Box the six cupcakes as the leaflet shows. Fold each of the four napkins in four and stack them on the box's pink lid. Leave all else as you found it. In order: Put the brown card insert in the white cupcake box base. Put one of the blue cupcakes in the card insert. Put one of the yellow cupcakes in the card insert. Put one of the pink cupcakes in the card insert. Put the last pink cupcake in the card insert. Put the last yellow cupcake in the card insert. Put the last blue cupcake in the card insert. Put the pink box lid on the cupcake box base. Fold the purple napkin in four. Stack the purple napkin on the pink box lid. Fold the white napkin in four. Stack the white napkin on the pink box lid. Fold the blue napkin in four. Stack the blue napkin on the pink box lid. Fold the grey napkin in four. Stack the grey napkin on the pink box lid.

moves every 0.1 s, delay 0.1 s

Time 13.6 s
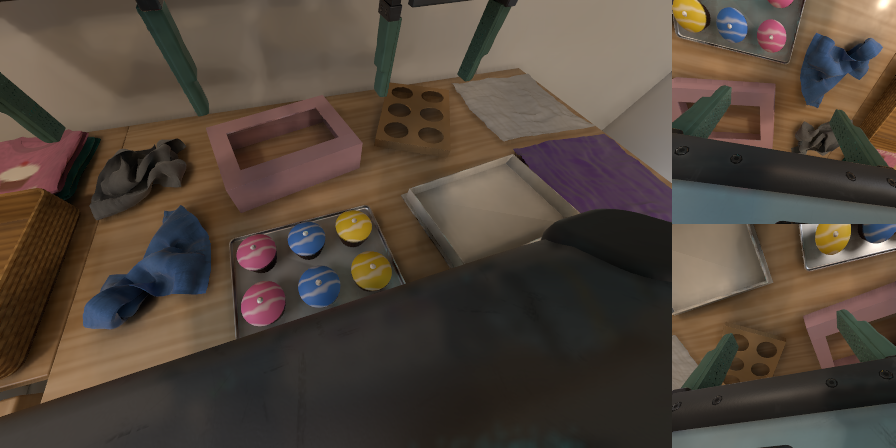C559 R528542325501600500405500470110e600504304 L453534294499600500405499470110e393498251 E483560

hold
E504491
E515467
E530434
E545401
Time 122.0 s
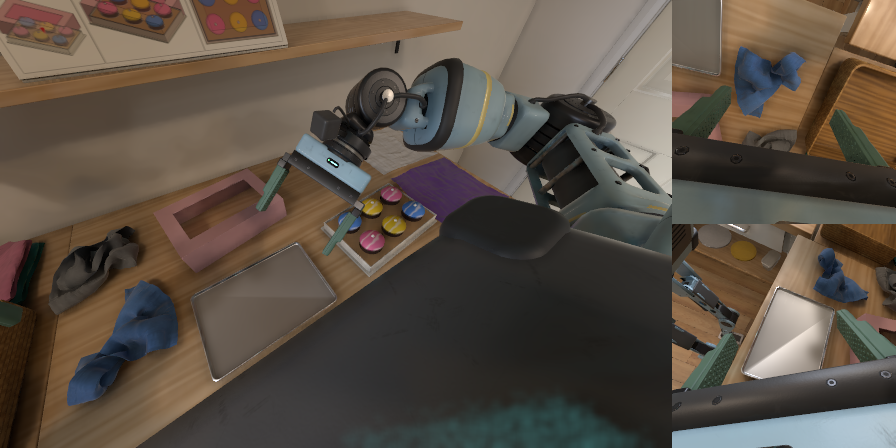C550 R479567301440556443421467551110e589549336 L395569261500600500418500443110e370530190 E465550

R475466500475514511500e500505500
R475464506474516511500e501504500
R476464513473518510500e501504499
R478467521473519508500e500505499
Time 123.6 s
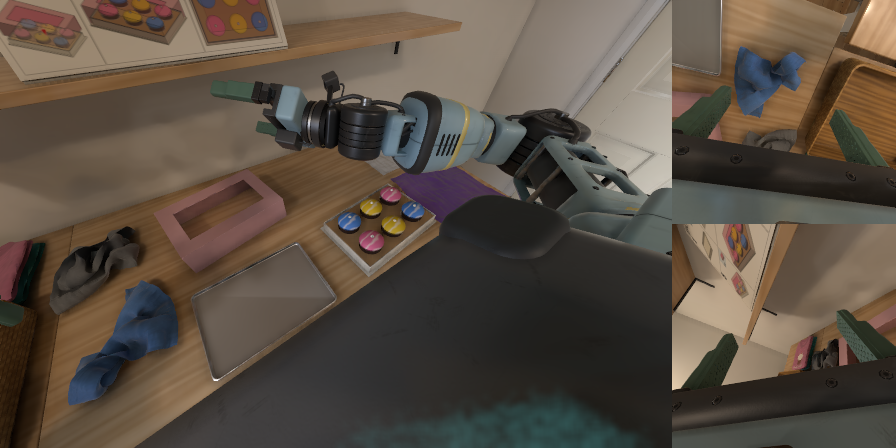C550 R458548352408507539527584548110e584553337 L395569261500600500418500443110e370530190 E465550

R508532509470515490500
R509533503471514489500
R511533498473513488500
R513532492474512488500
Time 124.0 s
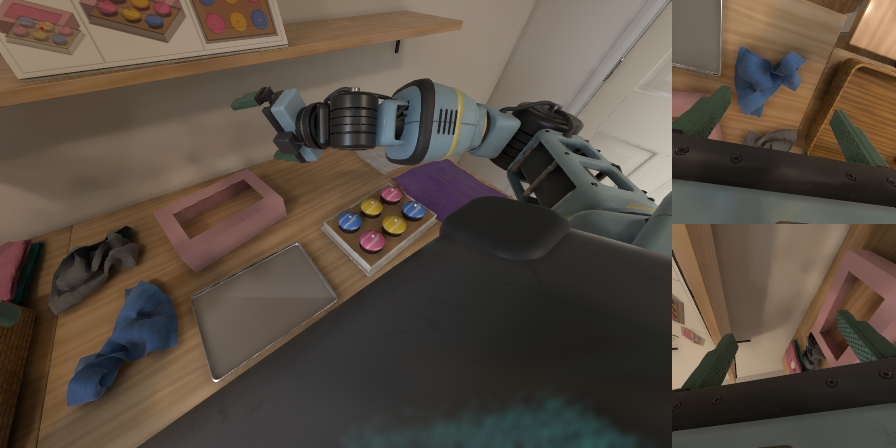C550 R462562356422540548546589500110e580551339 L396569261500600500418500443110e370530190 E465550

R515530488476511487500
R516528484478510486500
R518525481480509485500
R520521479481508485500
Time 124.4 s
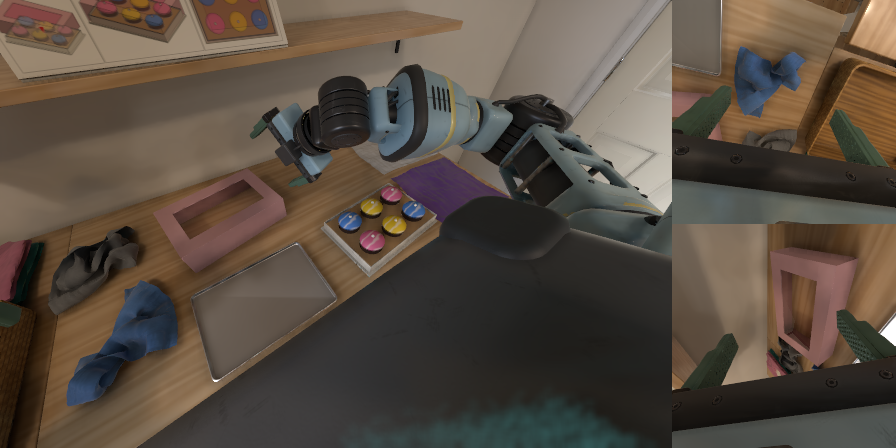C550 R469575350441570540559571462110e576549340 L396569261500600500418500443110e370530190 E465550

R520518477483507485500
R520515477484506485500
R521512478486505485500
R521508479488504486500
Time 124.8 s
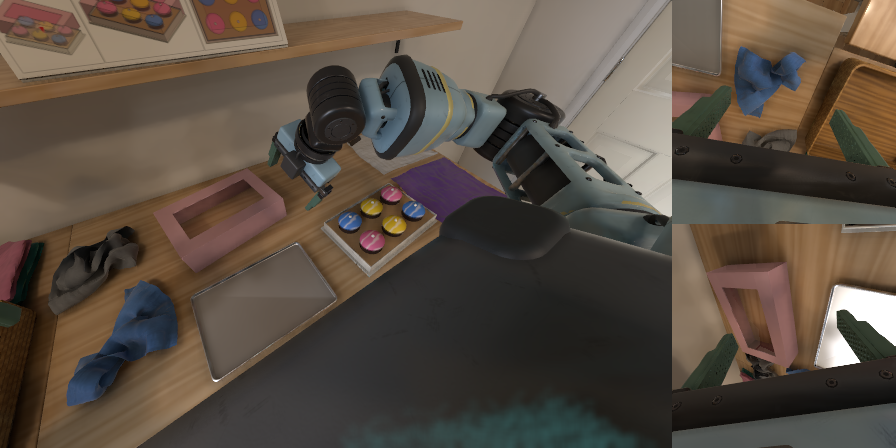C550 R478583340463589525567544440110e573547341 L396569261500600500418500443110e370530190 E465550

R520506480489503487500e496493501
R518504481490503488500
R517502483491502488500
R516500485493501489500
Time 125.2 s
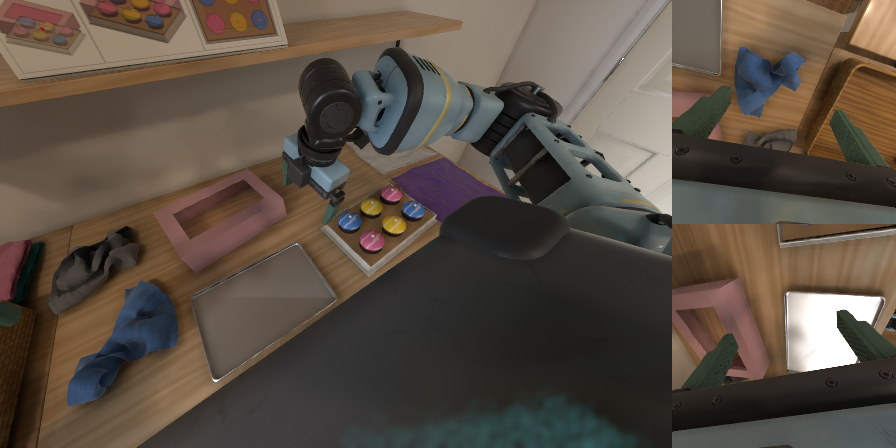C550 R486585331482598511570521432110e570545341 L395569261500600500418500443110e370530190 E465550

R514499487494501491500
R512499489495501492500
R510499492496501493500
R508499494497500495500
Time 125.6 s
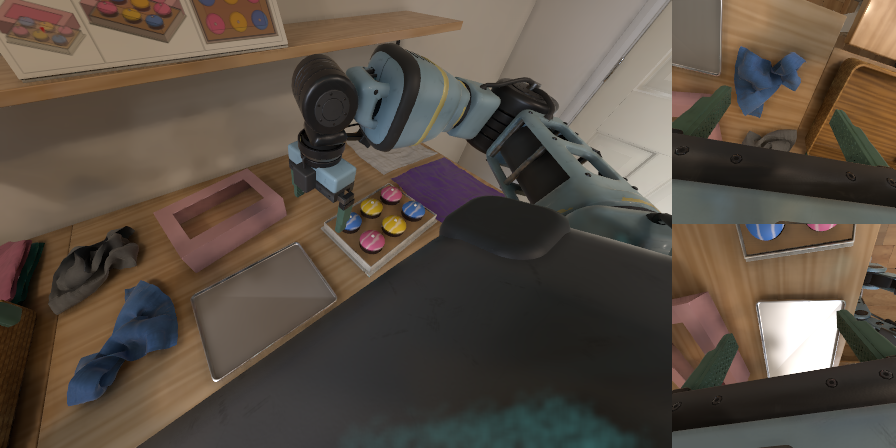C550 R492584326495600503571506429110e569544341 L395569261500600500418500443110e370530190 E465550

R506499495498500497500
R504499497499500498500
hold
hold
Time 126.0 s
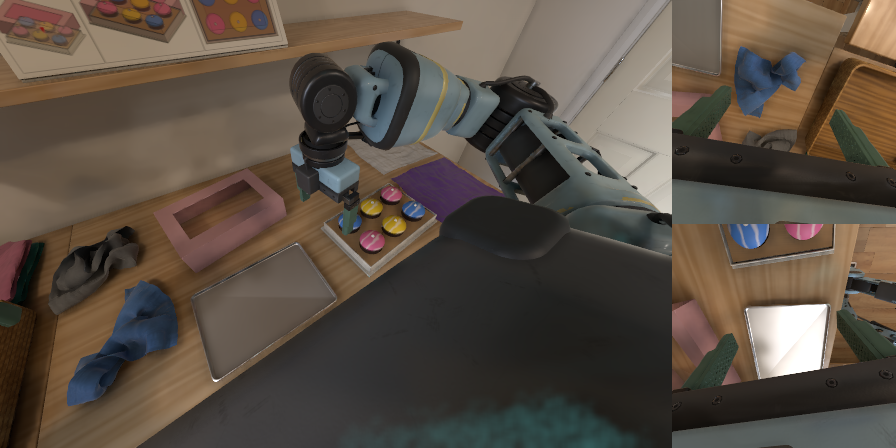C550 R495584324500600500571500429110e569544341 L395569261500600500418500443110e370530190 E465550

hold
B501498500
B503493500
B506486500
B509479500
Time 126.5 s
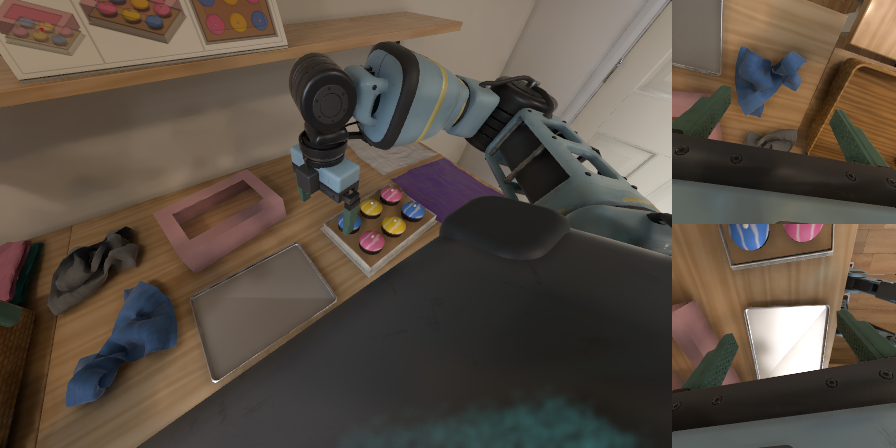C550 R495584324500600501571500429110e570544343 L396569261500600500418500443110e371530192 E465550

B512474500
B513470500
B514468500
B515467500
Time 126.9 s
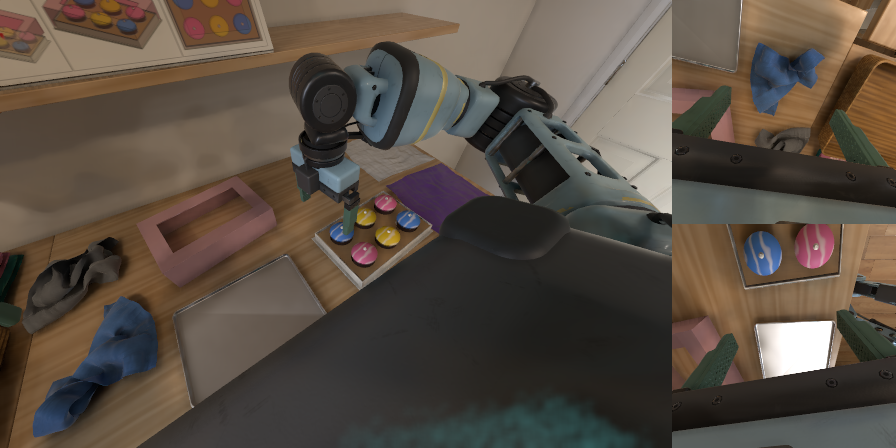C550 R495584324500600500571500429110e570544343 L396569261500600500418500443110e372530192 E465550

R500500500 B515466501
B515467501
B514470500
B511475500
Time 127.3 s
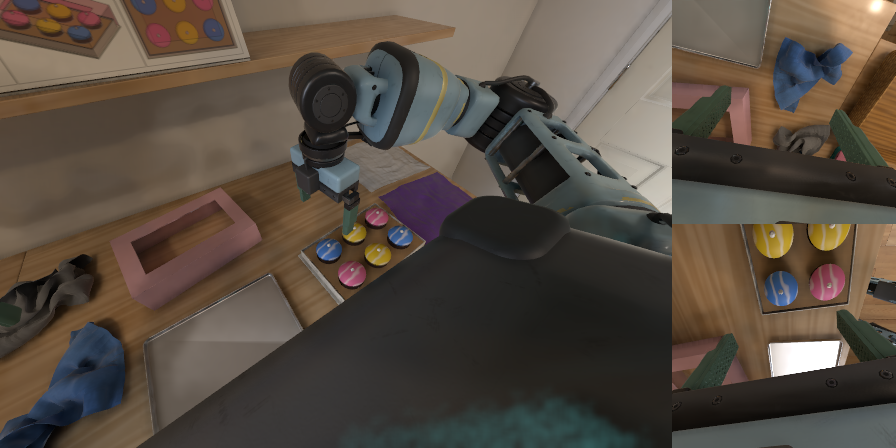C550 R495584324500600500571500429110e569544342 L395569261500600500418500443110e371530191 E465550

B509480500
B507485500
B504491500
hold
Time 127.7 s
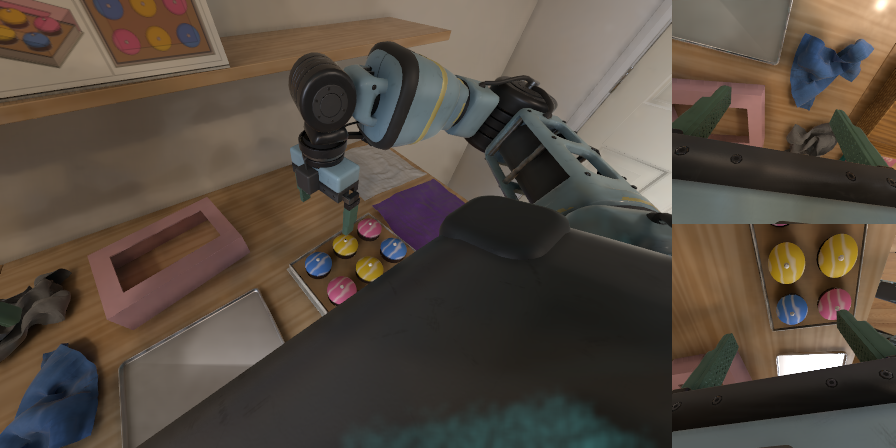C550 R495584324500600500571500429110e568544341 L395569261500600500418500443110e370530190 E465550

hold
hold
hold
hold
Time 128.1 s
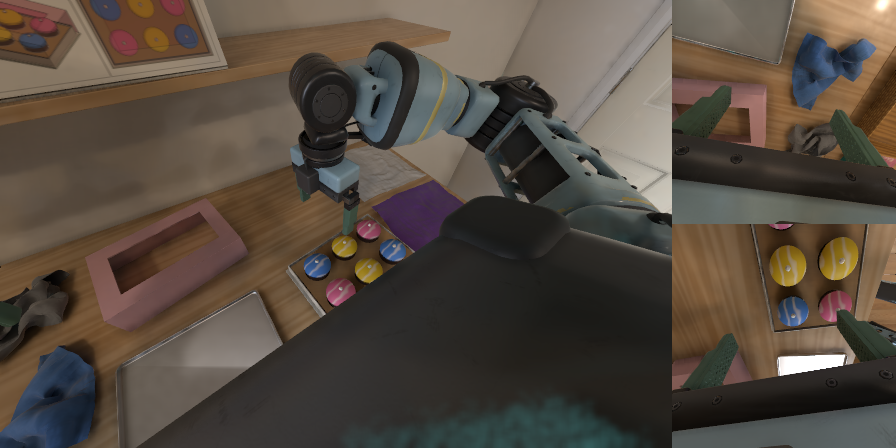C550 R495584324500600501571500429110e569544342 L395569261500600500418500443110e371530191 E465550

hold
R500505500e498512501 L500506500e498513503
R500514500499500499500e495530504 L499515500499500499500e495531508
R500523500e492542506 L499523500e493544511
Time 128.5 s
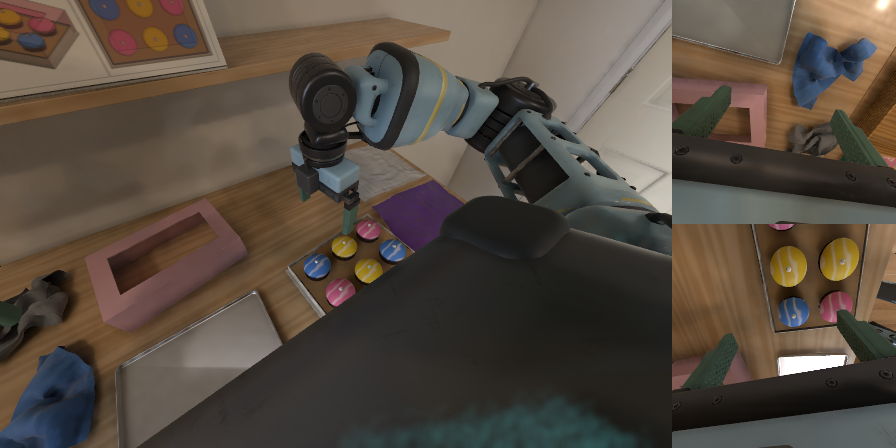C550 R495585324500600500571500429110e568549342 L396570260500600500418500443110e370535191 E465550

R500526500e492546506 L499526500e493548511
R500526500e493544504 L500526499500500500500e495547509
R500521499e494535503 L501520499e496537508
R500516500e495528503 L500516500e497529507
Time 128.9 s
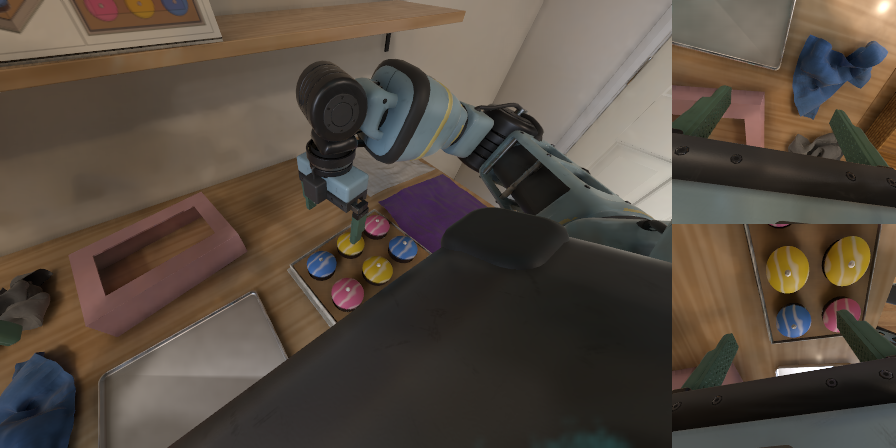C550 R498585319501600499571499429110e568556339 L399570255501600498418500443110e371544190 E465550

R500516500e495527503 L500516500e498529507
R500517500e495528502 L500517500e498529506
R500515500e495525502 L500515500e498524504
R500511500501500501500e495523502 L500511499501500501500e498518503
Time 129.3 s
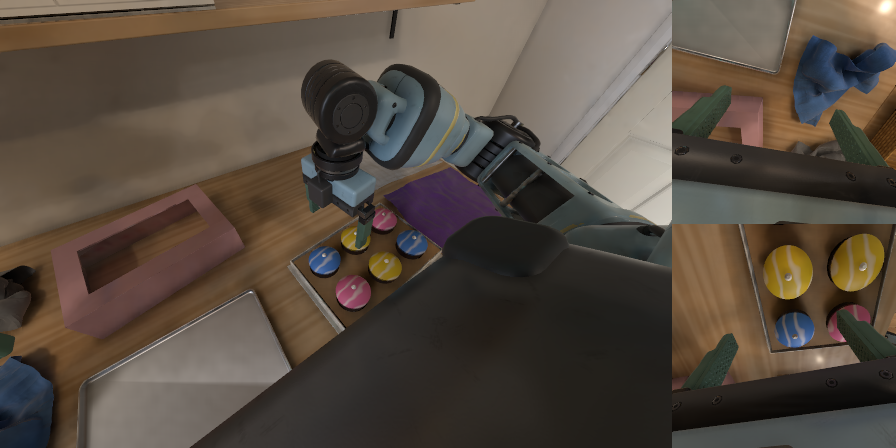C550 R500583316500600500571499429110e568559337 L401568253501600499418500443110e372547190 E465550

R500505500e495517503 Le498511503
hold
hold
hold
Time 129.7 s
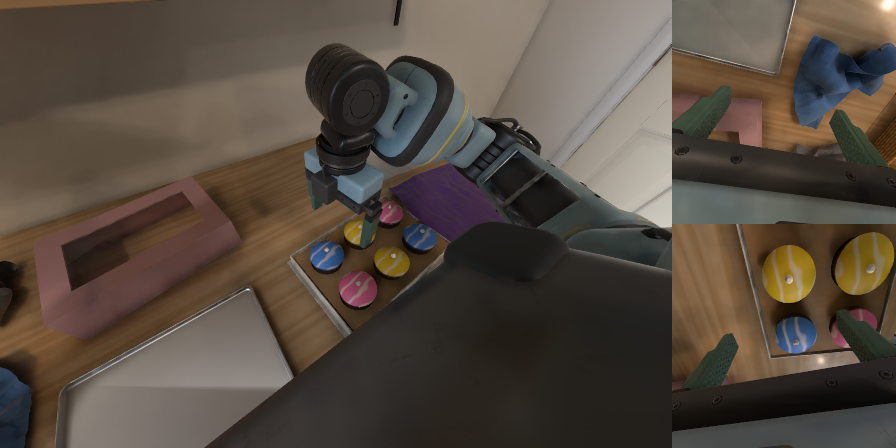C550 R501579314499600501571501429110e568557336 L402564251500600500418500443110e372544189 E465550

hold
hold
E512500
E539500
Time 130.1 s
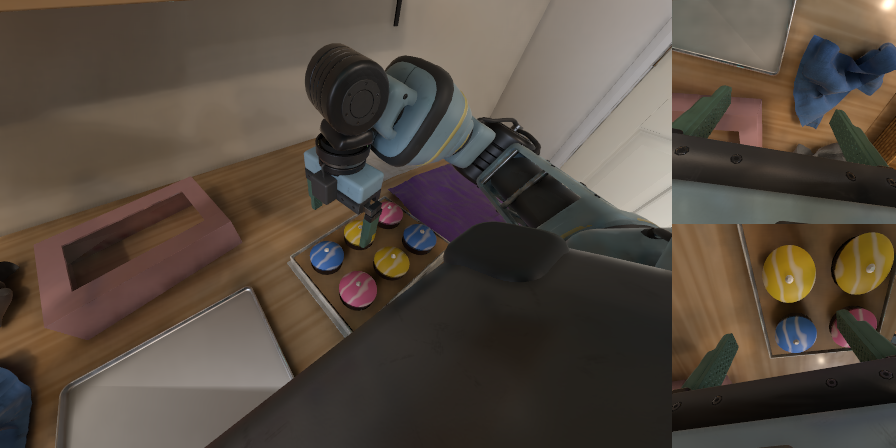C550 R501580314500600500571501429110e568558336 L402565251500600500418500443110e372544189 E465550

E570500
E590500
E590500
E567500
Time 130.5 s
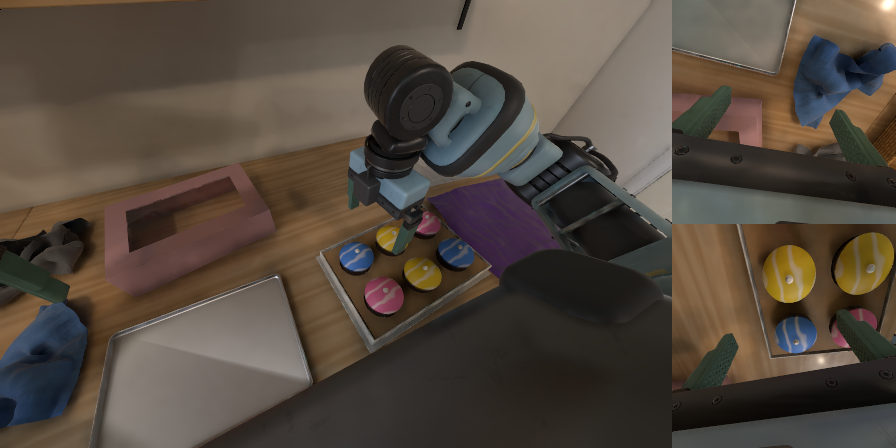C550 R525580310500600501548501412110e595558312 L412565278500600500405500469110e366544227 E482550

hold
hold
hold
hold
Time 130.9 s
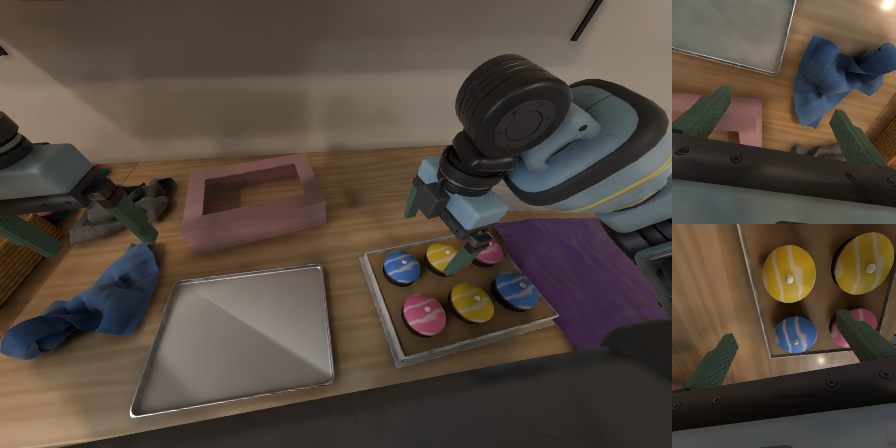C550 R539580304500600501531501405110e608558294 L422565293500600500401500486110e367544251 E492550

hold
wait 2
R499500501 L500501501500502500500
R497500503e500494501 L499502502500504500500e499496498
R495501506e498491502 L498504504500507500500e497492496
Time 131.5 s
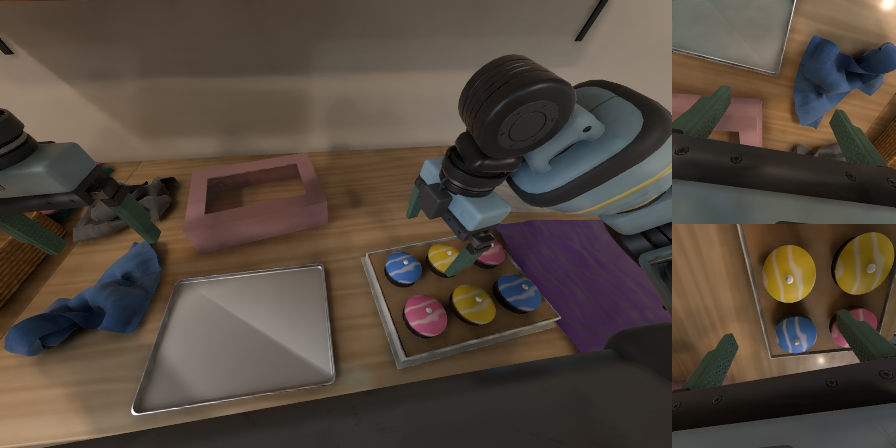C550 R539580304500600500531500405110e608557294 L422565293500600500401500488110e367543251 E492550

R493501509e496492504 L497505505500511500500e497491495
R490502511e494491505 L497507507500514500500e497493496
R489502512e494487506 L496507508501516500500e499494495
R488501513e493486506 L495507508501517500500e498494496
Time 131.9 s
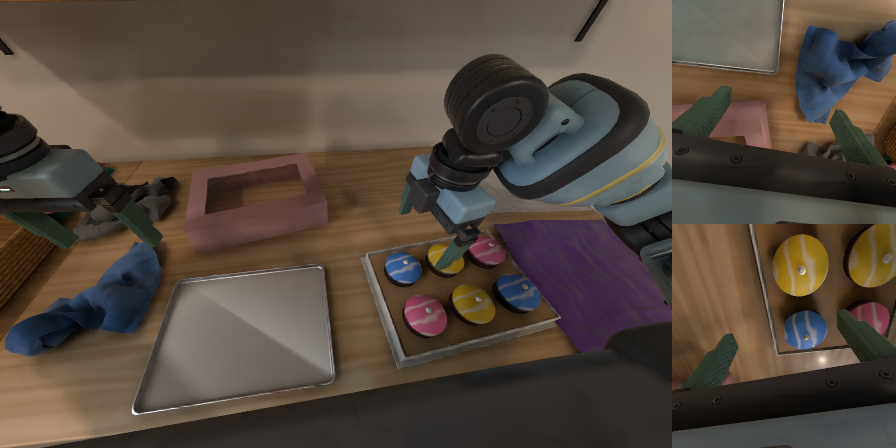C550 R535581309500600500531500405110e606552296 L421568296500600500400500506110e366540249 E492550

R489501513e493486506 L495508507500516500500e499494495
R489501513e493486505 L496508508500516500500e499494497
R489502513e492486505 L496508508500516500500e500498499
R488502513500501500500e492486505 L496507508500517500500
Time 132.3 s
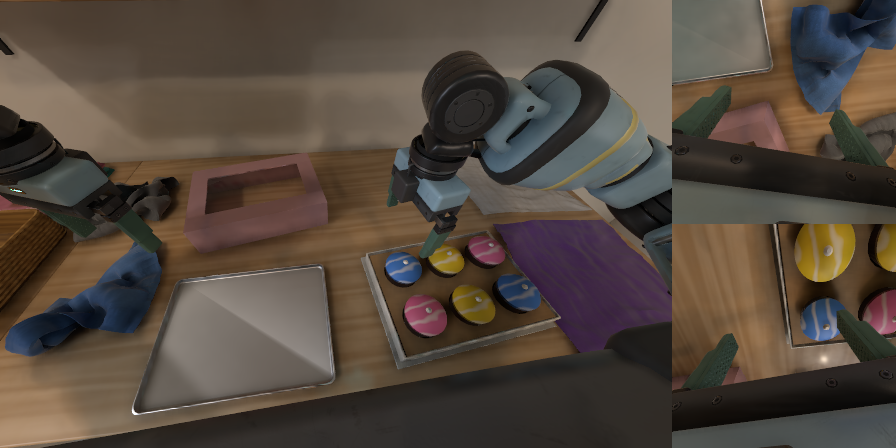C550 R531582314500600500531500405110e603546298 L419571299500600500405500531110e366538248 E492550

R489502512e491487505 L496508507500517500500
R489501513e490492505 L496508508501516500500
R489501513e490497505 L496508508501516500500
R489502513 L496507508500516500500
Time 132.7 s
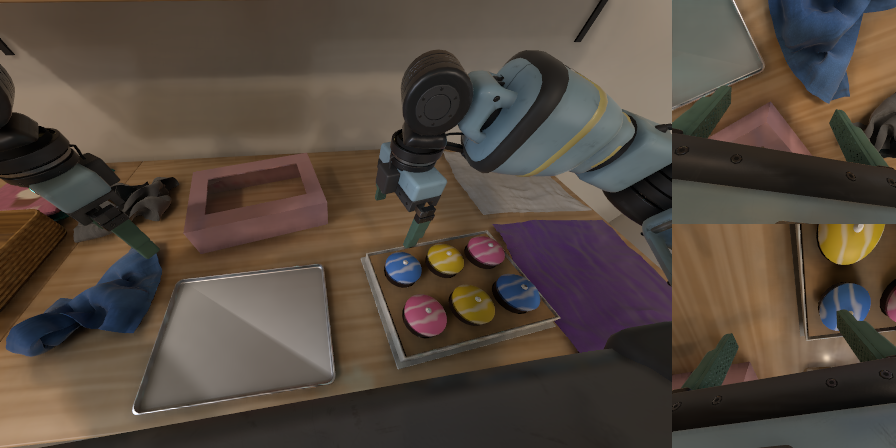C550 R526582320500600500530500405110e598543301 L417575303500600500416500554110e366540249 E492550

R489502513 L496507508500516500500
R489502513 L497506509500516500500
R489502512 L497507509500517500500
R489502513 L498507509500517500500
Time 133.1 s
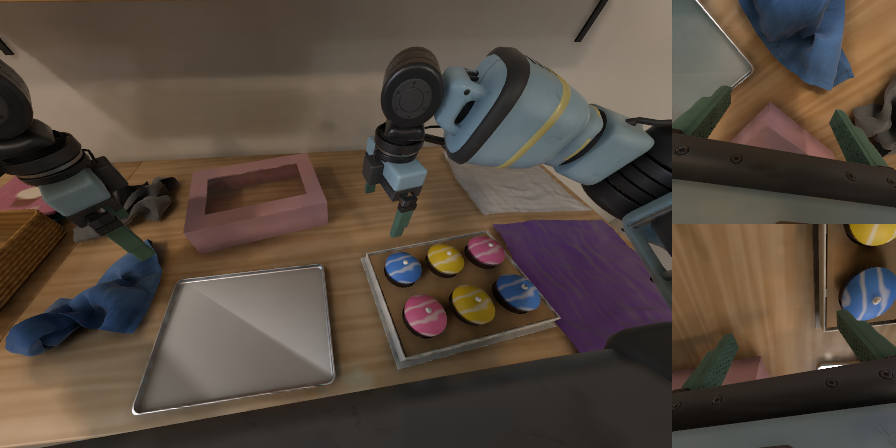C550 R521583326500600500530500405110e592543303 L415577306500600500432500573110e367542250 E492550

R487503515 L498507511501515500500
R481504522 L497509517501513500500
R475505529 L497512523500510500500
R472507533 L498514527500508500500
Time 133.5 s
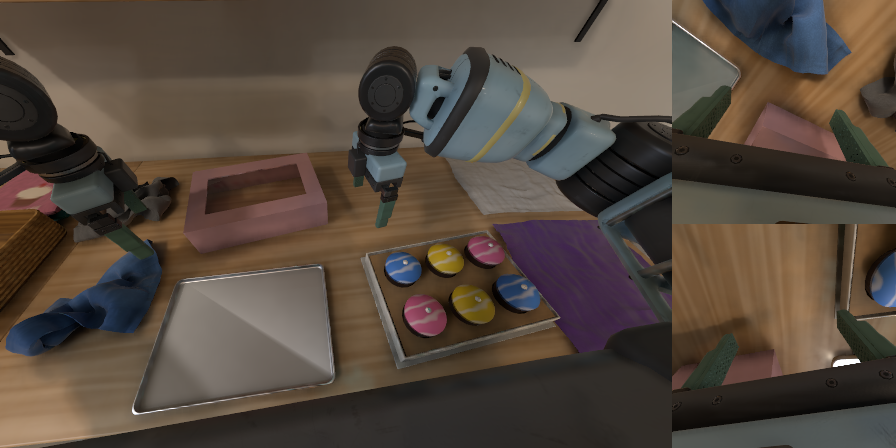C550 R514585334500600500530500405110e582543306 L414581313500600500449500586110e369544254 E492550

R472507533500500500500 L500513529500508500500e513501518
R472507533 L501511529500509500500
R472506533 L501510529501509500500
R475507530 L501510526501507500500
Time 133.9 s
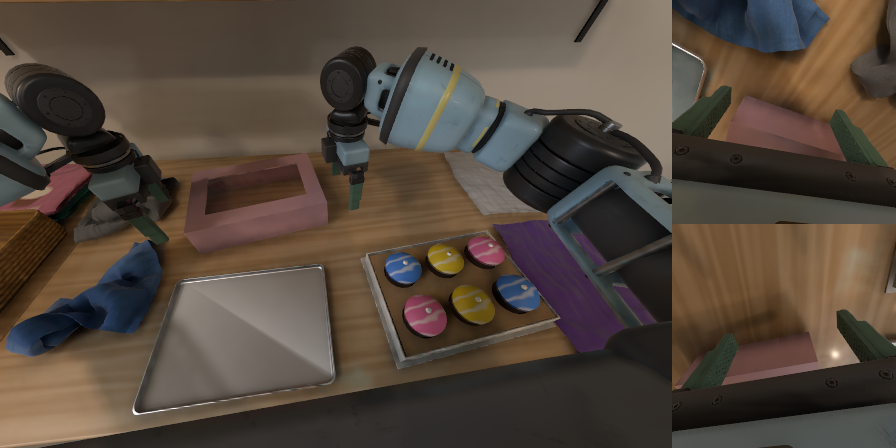C550 R502588349501600499530499405110e563543308 L414587325500600499461501592110e375545262 E492550

R479505525 L501508522500506500500
R485503518 L501506515500505500500
R491502511 L501504509
R496501505 L500501504501501500500
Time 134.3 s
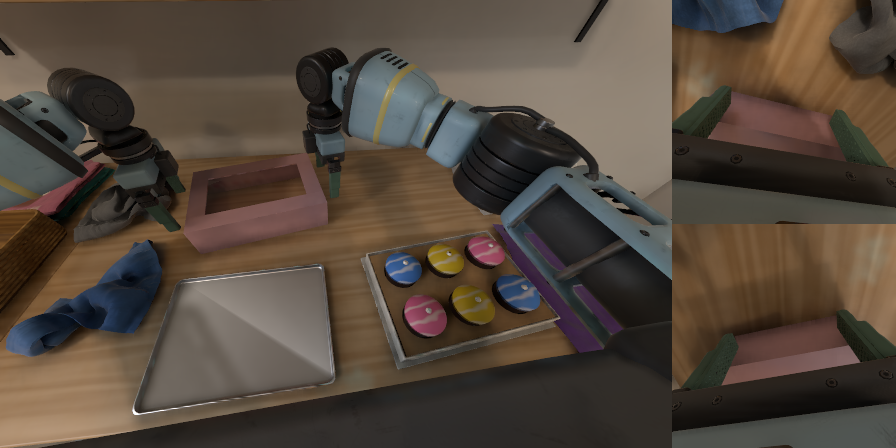C550 R494590358501600500530499405110e550542307 L415590334500600499469501595110e380546267 E492550

hold
L500500500
hold
R500500500500500500497 L500500500500500500466
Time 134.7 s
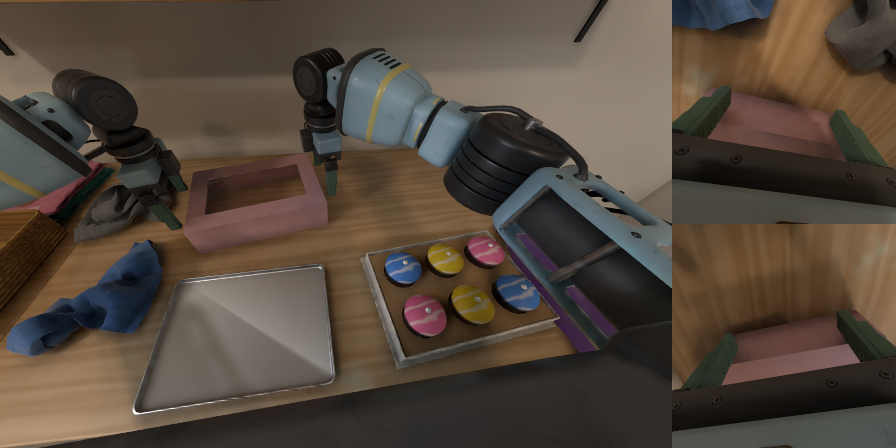C550 R493590359501600500530500405110e549542307 L415590335500600500470500595110e380546267 E492550

L501500500
R499501500500500500497 L501501500
R499502500 L502502500
R499503500500501501497 L503503500
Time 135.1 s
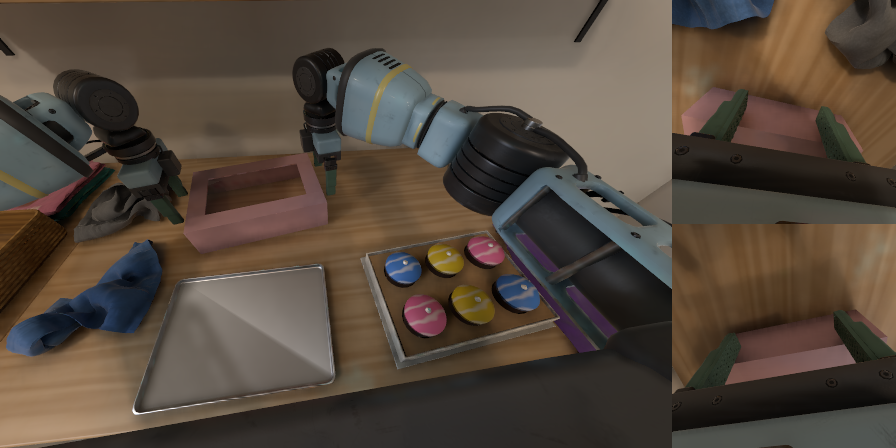C550 R493590359501600500530500405104e549542307 L415590335500600500470500595076e380546267 E492550

R498503500 L503503501
R498504500500501500497 L503503501
R498504499 L504504501500501500500
R498504500500500500497 L504504500
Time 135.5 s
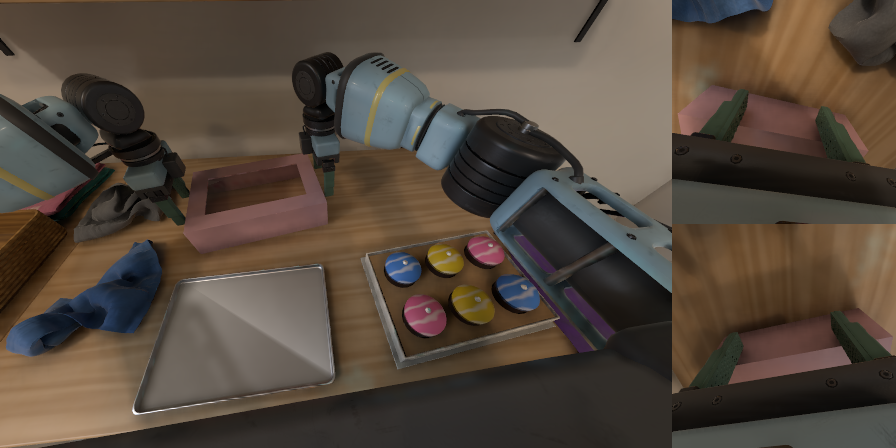C550 R492592359500600500529500404095e548543307 L417592335500600500471500596076e381547268 E492550

R499503500 L503503500
R499502500500501500497 L502502501
R499501500 L502502501
R499501500500500500497
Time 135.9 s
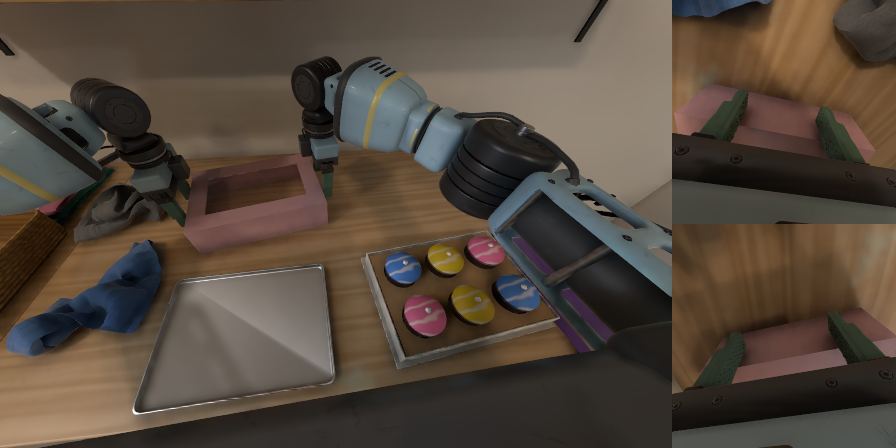C550 R491593359500600500528500404092e548544307 L418593335500600500471500596076e381548268 E492550

hold
R500500500500500500497
hold
R500500500500500500497
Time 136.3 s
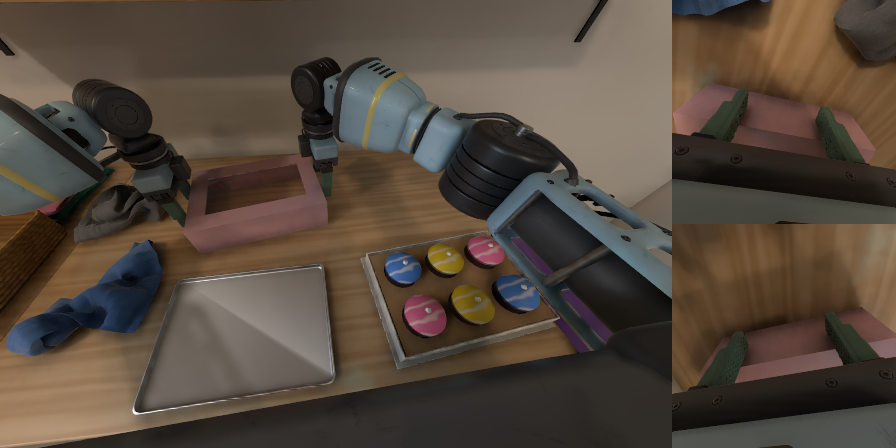C550 R491593359500600500528500404086e548544307 L418593335500600500471500596076e381548268 E492550

hold
R500500500500500500497
hold
R500500499500500500497 L501501499
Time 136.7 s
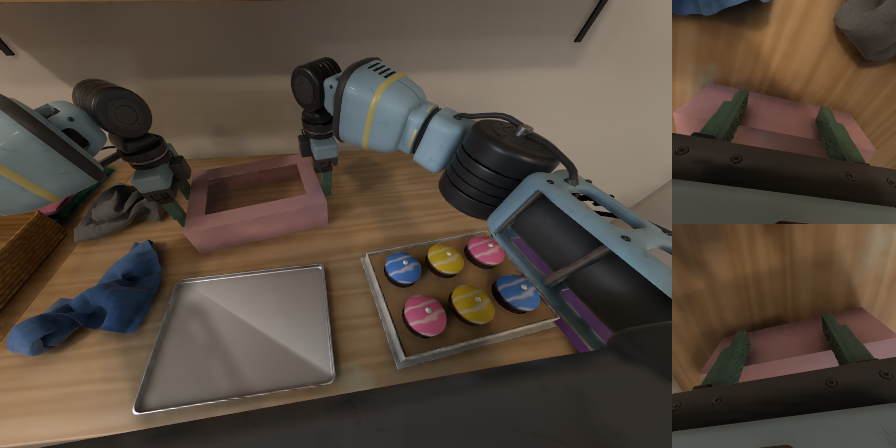C550 R491593359500600500528500404080e548544307 L418593335500600500471500596076e381548268 E492550

R499500499
R498500499 L502501500
R497500500 L502500501
R497500500 L503500501
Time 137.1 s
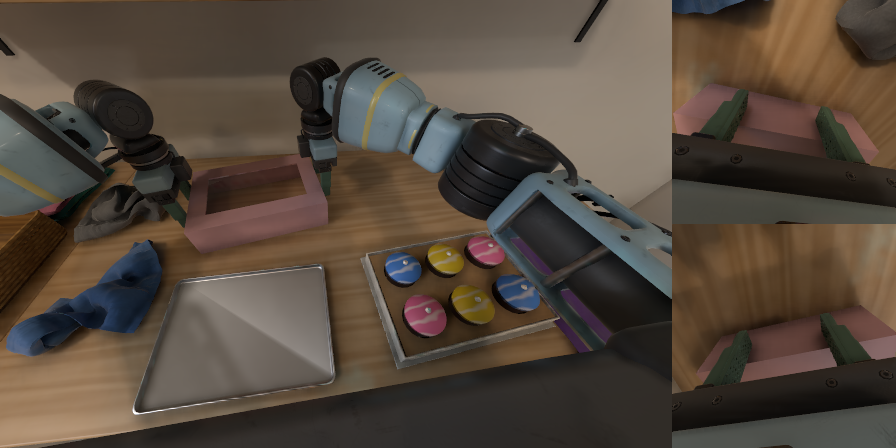C550 R491593359500600500528500404077e547544307 L418593335500600500471500596076e381548268 E492550

R497500499 L503500501
L503500501500500500500
hold
hold
hold
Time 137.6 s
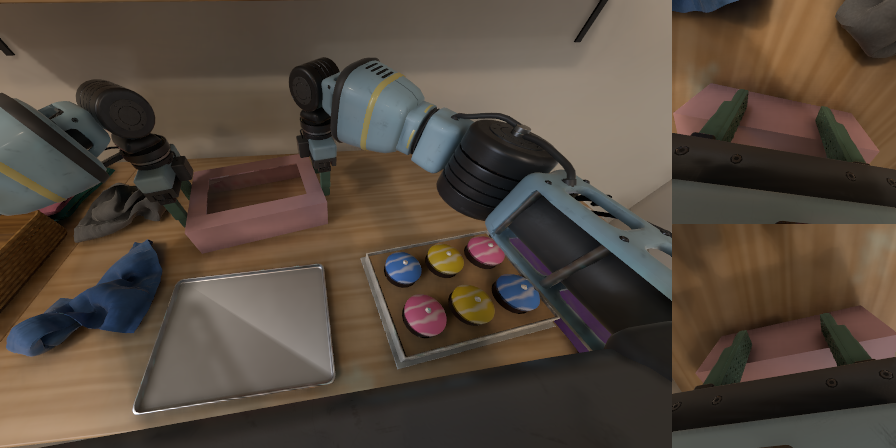C550 R491593359500600500529500404077e547544307 L419593335500600500471500596076e382548268 E492550

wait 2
L502499501
R497500499500499501500
hold
R498500499500499500500 L503500501
R498500499500499500500
hold
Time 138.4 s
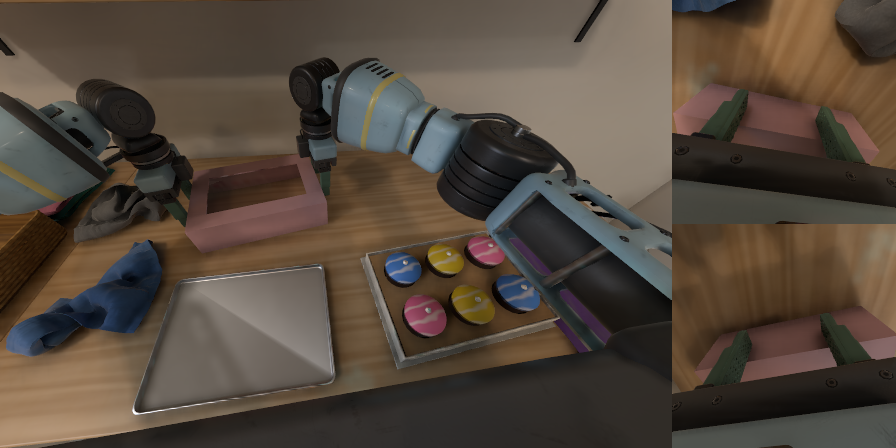C550 R490593359500600500531500405077e547544307 L419593335500600500471500596076e382548269 E492550

hold
R497500499
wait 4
L503499501
R497498499 L503497501
R497494498 L503494500
R497490498 L502490500
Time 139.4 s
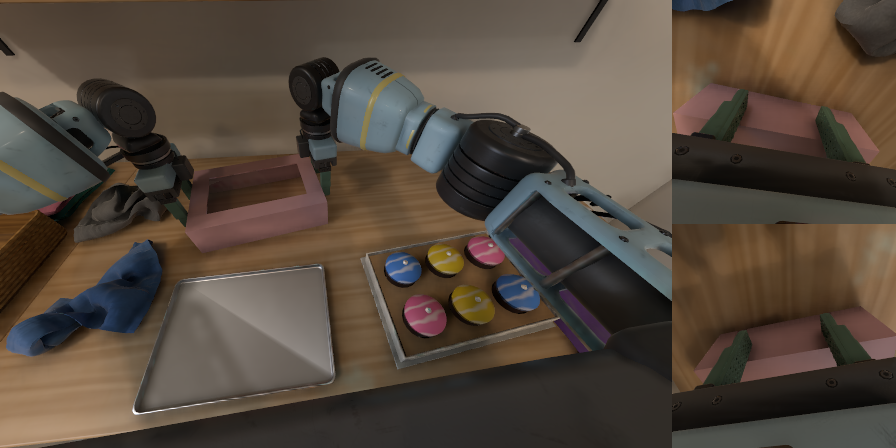C550 R490593359500600500531500405077e547544306 L419593335500600500471500596076e382547269 E492550

R498487497 L503487499
R499486495 L504485497
R500487492 L505487494
R501491488 L506490490500500500500
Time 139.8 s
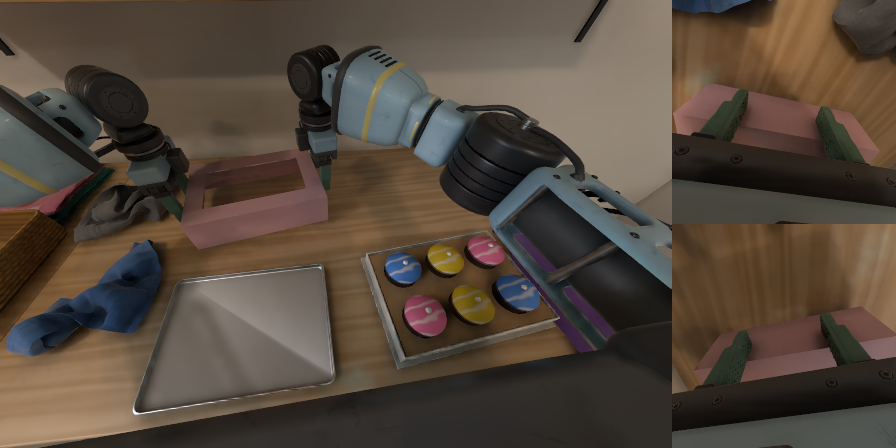C550 R491587358500600500531500405077e549541307 L419587334500600500471500596076e381545268 E492550

R503494485 L507494488
R504496484 L508496486
R504496482499501500500 L508496485
R503496482 L507496487500501500500
